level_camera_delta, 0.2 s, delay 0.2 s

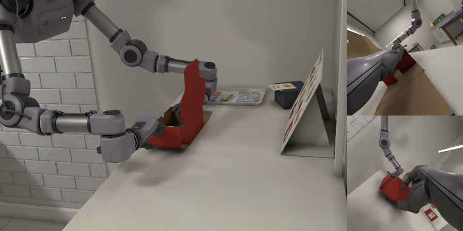R -102 518 1258, 38 69 62, 24 -72 66, 20, tips 15 22 124, 23 71 125, 5 43 74, -11 40 66, -27 38 59. L 6 595 1555, -21 81 -55, 37 59 72, 28, tips 50 -106 73, 30 -144 96, 5 -153 102, -20 -144 97, -44 -122 85. Base. Camera 588, -3 34 94, 100 8 0

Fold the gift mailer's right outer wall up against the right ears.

R498505501500500500501t500500500i500500500m500500500r500500500l500501499 L494511500503499501497t498500501i498507507m500499499r500500500l501504505
